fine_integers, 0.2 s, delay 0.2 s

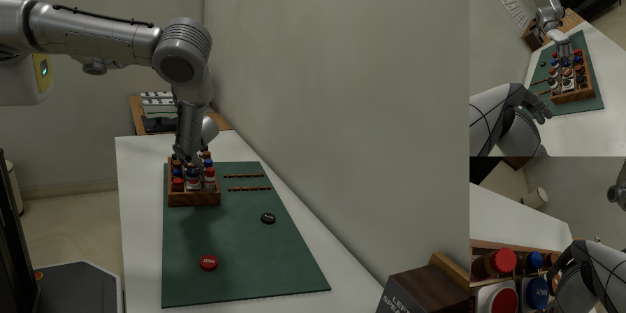R 546 -62 100, 36 23 -91, -55 84 0, 34, tips 13 16 134, 16 86 136, 7 47 80, -11 44 71. L 573 310 211, 0 0 -100, -34 94 0, 60, tips 12 -13 134, 26 -89 136, 7 -89 135, -11 -44 71. Base. Camera 310 -1050 636, 33 84 -43, 94 -34 7
54574,-6205,10047,-7802,26012,1719,3413,1295,1624,13395,1615,8581,13561,697,4734,7979,-1056,4361,7123,57275,30966,21142,5416,-30919,-23,5973,1244,-1295,13371,2556,-8913,13556,688,-8864,13506,-1114,-4392,7146,0,0,0

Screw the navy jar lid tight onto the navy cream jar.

54475,-6145,9154,-7803,26028,1709,2719,1395,1924,13395,1615,7769,13564,698,4734,7987,-1055,4315,7046,57287,30986,21127,5414,-30916,-15,5980,1275,-1287,13370,2552,-8939,13529,664,-8894,13480,-1112,-4392,7156,-1,4,-3
